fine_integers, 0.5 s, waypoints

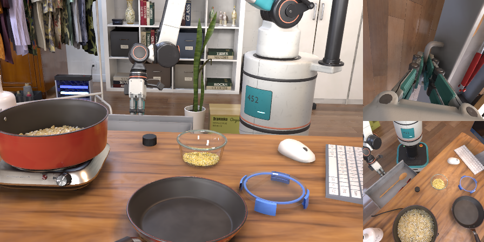R 572 -206 28, 26 27 -93, 66 65 38, 9. Camera 1310 815 503, -64 -68 -35, -73 68 1
57214,-20554,2762,11397,27242,5355,888

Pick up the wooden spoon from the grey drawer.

56257,-21844,8274,11150,27308,5181,2803
